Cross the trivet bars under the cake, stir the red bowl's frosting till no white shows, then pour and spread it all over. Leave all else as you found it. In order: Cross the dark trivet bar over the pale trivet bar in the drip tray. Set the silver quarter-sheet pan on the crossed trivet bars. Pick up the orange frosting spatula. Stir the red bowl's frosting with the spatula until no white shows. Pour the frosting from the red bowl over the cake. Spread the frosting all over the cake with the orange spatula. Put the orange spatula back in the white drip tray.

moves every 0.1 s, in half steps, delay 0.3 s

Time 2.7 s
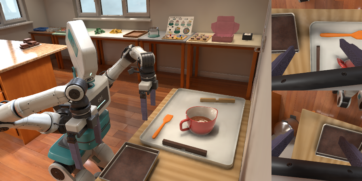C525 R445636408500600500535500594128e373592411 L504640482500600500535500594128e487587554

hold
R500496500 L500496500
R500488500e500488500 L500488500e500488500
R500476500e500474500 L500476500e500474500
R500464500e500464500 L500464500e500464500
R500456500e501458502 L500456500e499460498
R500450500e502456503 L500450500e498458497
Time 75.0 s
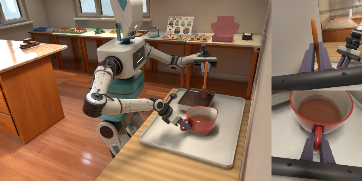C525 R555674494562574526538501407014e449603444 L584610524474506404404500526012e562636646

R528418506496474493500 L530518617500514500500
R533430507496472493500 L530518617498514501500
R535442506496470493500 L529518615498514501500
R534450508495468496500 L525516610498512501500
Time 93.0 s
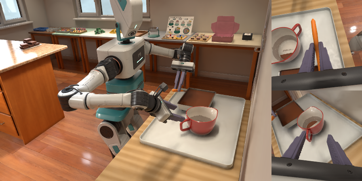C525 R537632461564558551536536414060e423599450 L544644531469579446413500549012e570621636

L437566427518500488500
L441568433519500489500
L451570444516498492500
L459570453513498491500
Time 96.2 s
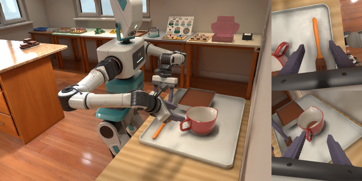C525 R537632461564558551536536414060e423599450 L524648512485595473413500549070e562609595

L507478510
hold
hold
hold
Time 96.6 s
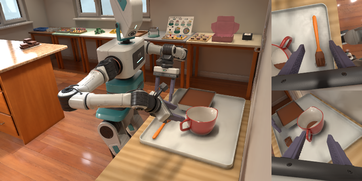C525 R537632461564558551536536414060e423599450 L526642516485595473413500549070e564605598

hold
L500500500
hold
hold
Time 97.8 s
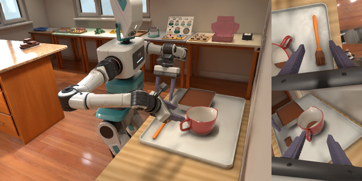C525 R537632461564558551536536414060e423599450 L526642516485595473413500549070e564605598

hold
hold
hold
hold
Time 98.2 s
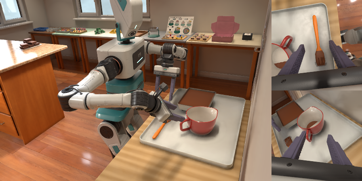C525 R537632461564558551536536414060e423599450 L526642516485595473413500549070e564605598

done
